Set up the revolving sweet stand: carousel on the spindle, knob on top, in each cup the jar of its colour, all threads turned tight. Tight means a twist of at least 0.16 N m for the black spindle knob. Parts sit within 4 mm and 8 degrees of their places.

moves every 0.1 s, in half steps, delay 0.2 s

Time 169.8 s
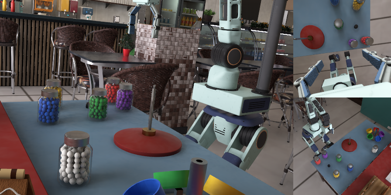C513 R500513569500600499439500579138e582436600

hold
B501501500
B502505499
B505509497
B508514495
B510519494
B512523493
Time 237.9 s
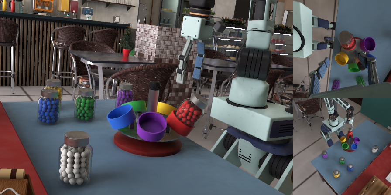C513 R540537503498600506437503423098e604436552

R458510581497572513500
R457512583495572512500
R457514583495570512500
R457514583495570512500
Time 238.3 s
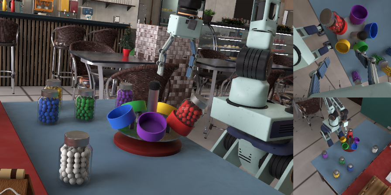C513 R530537521493600505405495469098e609437554

R456514581493572512500
R457514583490572511500
R457514583490572511500e473494476
R457514583490572511500e465496474
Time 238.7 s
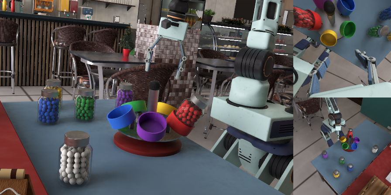C513 R521541540488599505404487523098e609436550

R456514581490570511500
R457514583488570511500
R457514583488570511500
R457516585486572510500
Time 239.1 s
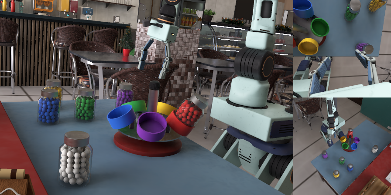C513 R512544558483599504432486572098e600435542

R455518583484572510500
R456524579486568510500
R458532572488560509500
R467540548491540506500
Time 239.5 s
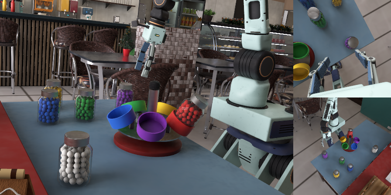C513 R503547574479598503474491596098e581437531

R477542524495518505500
R489526505499506502500
hold
hold
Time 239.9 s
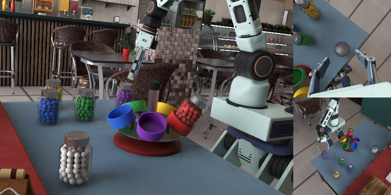C513 R495554588475597503512500599098e563443530

hold
hold
R496514501500498502500
R490532500501498504500
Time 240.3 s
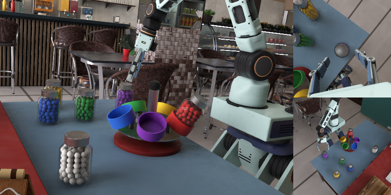C513 R494556588475597503513500599098e563444530

R486554501
R484566502
R482568502e447530509
R482564502e451530508
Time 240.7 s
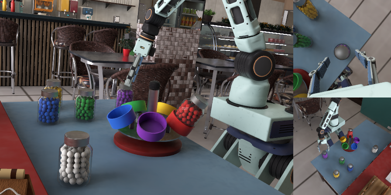C513 R492563588473596503512500599098e558446531

R488546501
R494526501500498500460
R498512500500498500460
R498506499500500500460
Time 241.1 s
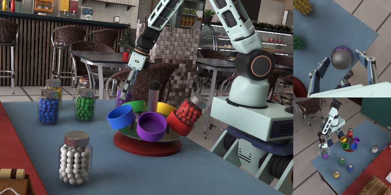C513 R489576589473596503513500599098e548452533

R500500500500502500460
R500500498500500500460
R500500500500500500490
R500500500500500500490
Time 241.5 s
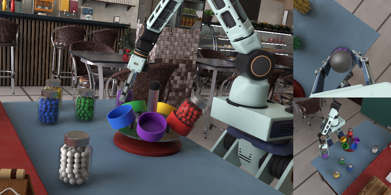C513 R488578589474596503512500599075e547453534

R500500500500500500490
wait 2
R500474498
R500448494500498500500
R500426475504490499500
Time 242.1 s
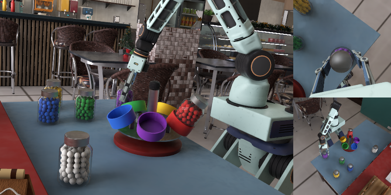C513 R488578589474596503512500599074e547453534

R500416451508482498500
R501430423511472495500
R502450403515466492500
R500462395514462490500e554482453
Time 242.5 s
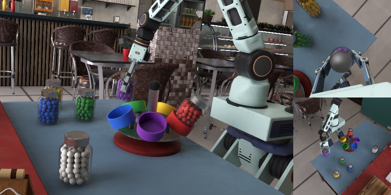C513 R488564583474597504505497600074e557447528

R499464397512462491500
R500466399512462491500
R502466394512462491500
R501466397512462489500
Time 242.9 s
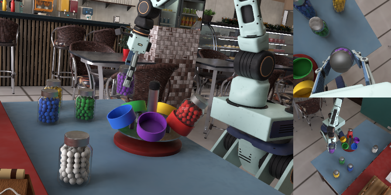C513 R489555562479597508478487597074e570442519

R500464395512462489500
R501466397510462489500
R502466394509462487500e514504472
R503468396509462487500
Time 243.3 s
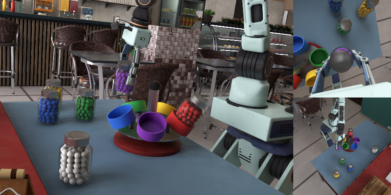C513 R489548539484598513450481584074e578440514

R504470392509462487500
R509474397509462487500
R516478397507460486500
R524486397507460486500
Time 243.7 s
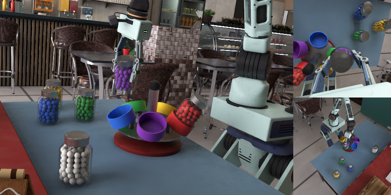C513 R490541515489598516426481565074e580442508

R532492395506458484500
R538502398506458484500e502516458
R543508401506460484500
R551516407506462484500
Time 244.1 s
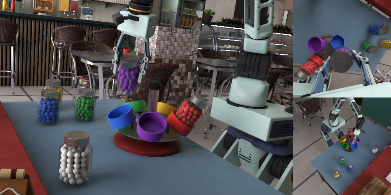C513 R494538495494598519410486542074e580444501

R556522412504462484500
R559526415504464484500
R557530424504466484500
R539536457501476489500
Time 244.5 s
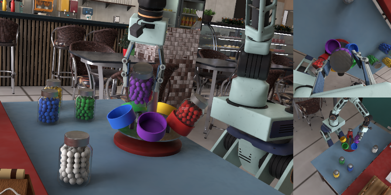C513 R506541472500597524400498508074e581448493

R520538491499488494500
R507524504499496496500
hold
hold
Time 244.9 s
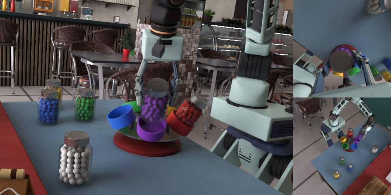C513 R514548461503596526401506489074e581450488

hold
hold
R500504506499500502500
R499514513496498501500
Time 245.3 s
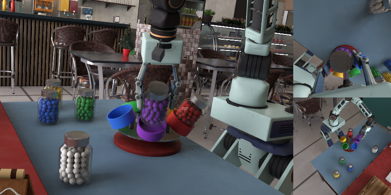C513 R515550461504596526401507489074e581451488

R498522517
R499528519498500500500e501502498
R500530518
R502526518
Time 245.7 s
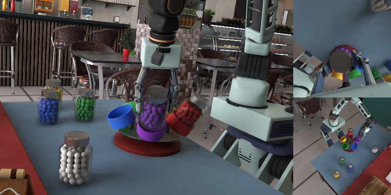C513 R514554464503597524401506488074e580450489

R500522515
R500514510
R501506504
hold
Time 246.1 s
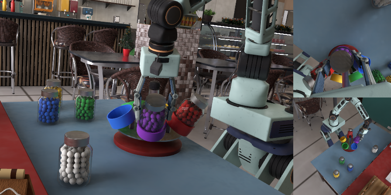C513 R514560467502597524401506488074e580450488

R500498500
hold
R500500500500500500517
hold
hold
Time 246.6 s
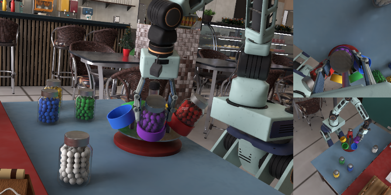C513 R514561468503597524401506488074e580451488

hold
hold
hold
R500480492
R500456484
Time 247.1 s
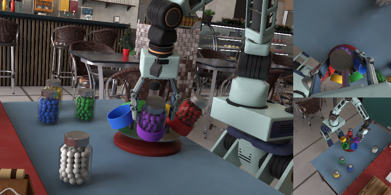C513 R514561468503597524401506488092e580451488

R496430476500502502500
R488416478499506504506
R472416505498516509500
R458430539498528515500
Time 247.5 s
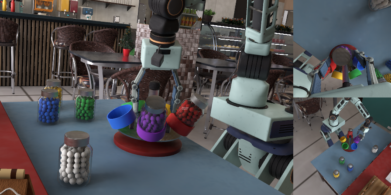C513 R514552465502597524401505488092e581449490

R446452565495536520500
R440470575493538520500e505486528
R436484582493540520500
R435496580493540522500
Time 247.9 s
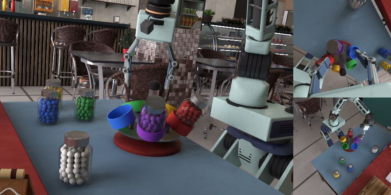C513 R506537471496598522400495507097e583445497

R435504580493538520500
R436508582493538520500
R437512580493538520500
R439516577490536519500
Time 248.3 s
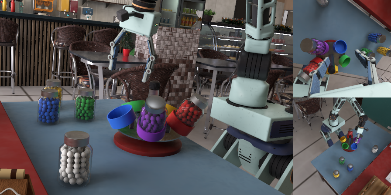C513 R492535489487598518409481537098e581444501

R437518580488536519500
R436518582488536519500e471508499
R437518580486536520500e467512498
R437518578486536518500
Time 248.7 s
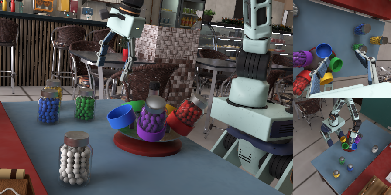C513 R478539507479596516427474563098e576444503

R437518580486536518500
R437518580486534518500
R437518580484534518500
R439518577484534518500
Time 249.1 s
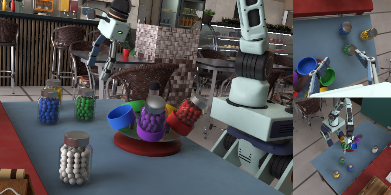C513 R466542522471595513448473581098e567447504

R437518578482536517500
R437518578480534517500
R437518578480534517500e444526532
R438518575480532517500e444530532
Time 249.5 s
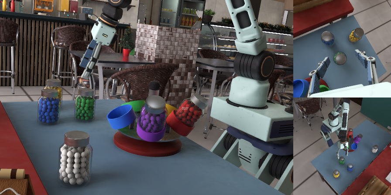C513 R451547542462592510479480596098e555452509

R437526569481530515500e444536541
R439534563483526513500e447538542
R452538539488516509500
R467536516495506505500
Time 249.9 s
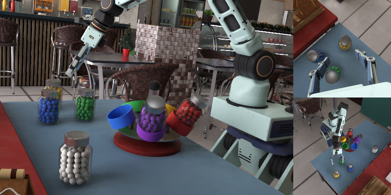C513 R439550558454589508502492600098e543459517

R484520502
R496508499
hold
R500500498500500500500
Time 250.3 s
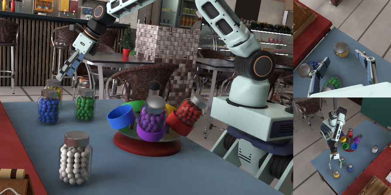C513 R429558566451587506513500599098e535465522

hold
R500500498
hold
hold
